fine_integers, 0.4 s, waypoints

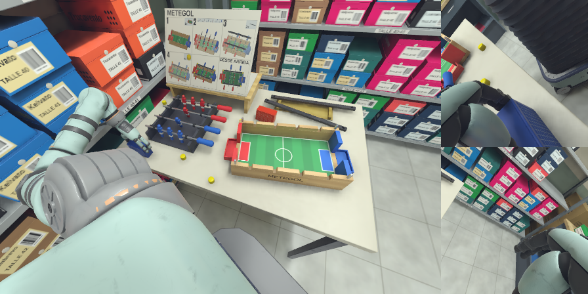R 502 -214 327, 0 0 -100, 100 0 0, 81, tips 13 -10 103, 18 89 104, 3 90 105. L 101 608 52, -5 14 -99, -39 91 15, 81, tips 12 13 102, 18 -85 105, 3 -82 105. Base. Head 48 49. Camera 101 59 552, 36 49 -80, 74 -67 -8
50248,-21372,32710,-22205,-22202,34,8060,1260,-1034,10330,1784,8898,10428,338,8962,10528,10090,60799,5153,6209,-30452,-2298,8060,1247,1307,10198,1777,-8491,10548,347,-8212,10511,0,0,0,8332,8494

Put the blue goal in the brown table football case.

50183,-21376,32751,-22202,-22209,3,8060,1258,-1031,10331,1784,8896,10429,337,8961,10529,10090,60799,6753,6061,-30437,-2208,6527,1247,-293,10598,1785,-7799,10759,345,-7883,10554,-1,-10,-5,8296,8494
